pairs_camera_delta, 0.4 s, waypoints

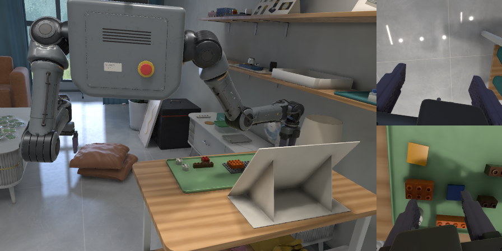R 489 120 1425, -8 95 31, -80 12 -59, 62. L -544 104 1240, -7 95 31, 99 4 12, 94. Base. Camera 591, 8 -95 -31

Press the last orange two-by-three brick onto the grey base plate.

R: position x=+31 y=+13 z=+18 rotation rx=-1.3 ry=+15.0 rz=+4.4 | base forward=+0 left=+0 turn_left=+0.0
